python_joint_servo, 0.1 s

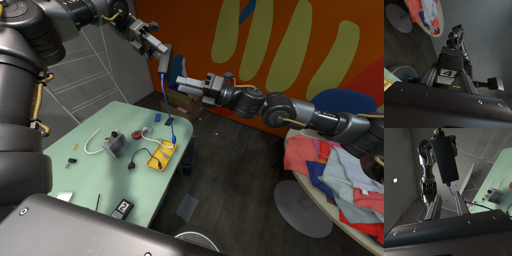R joints 85 22 -85 110 3 0 -32, 483 141 420, 4 99 12, 49 9 -87, 32. L joints 121 32 -117 57 -64 97 -84, 572 222 467, -32 -88 -35, -52 -14 84, 50. Torso joints 765. Base. Head 14 46. Camera 129 19 612, 67 17 -72, 24 -97 0
right.servo_j([1.479, 0.382, -1.485, 1.923, 0.045, 0.001, -0.567])
right.gripper.move(0.032)
left.servo_j([2.105, 0.567, -2.043, 0.987, -1.110, 1.688, -1.467])
left.gripper.move(0.050)
torso.move(0.765)
base.move(0.000, 0.000, 0.000)
head.move(0.244, 0.801)

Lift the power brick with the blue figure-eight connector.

right.servo_j([1.479, 0.383, -1.485, 1.925, 0.045, 0.000, -0.568])
left.servo_j([2.067, 0.557, -1.984, 0.986, -1.133, 1.699, -1.462])
left.gripper.move(0.040)
head.move(0.242, 0.802)
